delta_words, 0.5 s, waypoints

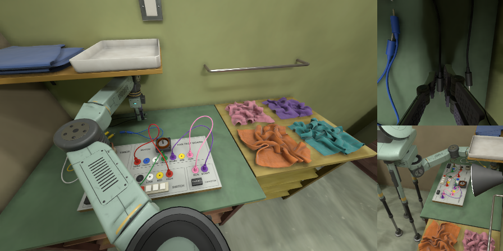R -292 474 577, -11 99 -2, -19 0 98, 13. Base. Camera 512, 0 69 73, 100 0 0

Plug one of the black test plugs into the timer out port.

R left 2 up 16 near 34 tipaway 2 cw 36 tipleft 15 close 2 B500500500
